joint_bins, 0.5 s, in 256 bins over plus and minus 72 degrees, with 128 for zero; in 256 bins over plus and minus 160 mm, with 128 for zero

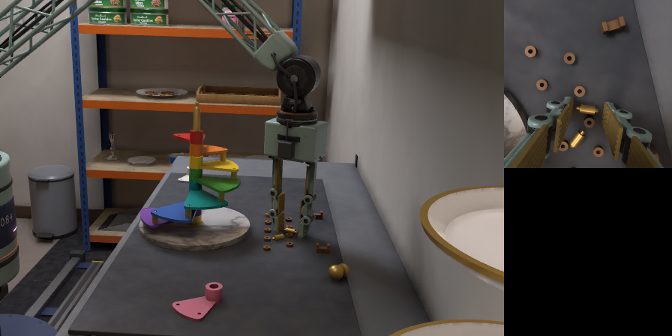R joints 14 50 82 0 48 101, 911 -213 815, 0 0 -100, 91 -42 0, 47. Torso joints 19. Base. Camera 853 -1413 1293, -3 96 -28, 100 4 3

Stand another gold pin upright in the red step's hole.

128 128 128 128 128 128 10 128 128 128 128
